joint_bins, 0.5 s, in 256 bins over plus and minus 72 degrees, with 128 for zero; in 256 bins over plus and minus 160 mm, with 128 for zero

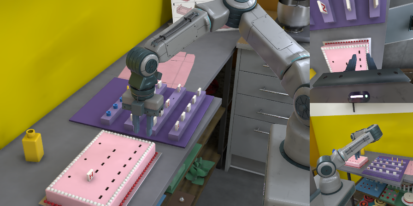R joints -131 -65 -99 111 -70 73 153, 534 25 106, 1 0 -100, -99 12 -1, 30. Torso joints 462. Base. Camera 218 1014 804, 24 -83 -50, -96 -27 0

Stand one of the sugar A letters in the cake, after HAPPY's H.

158 129 131 143 126 125 112 69 129 128 128 128
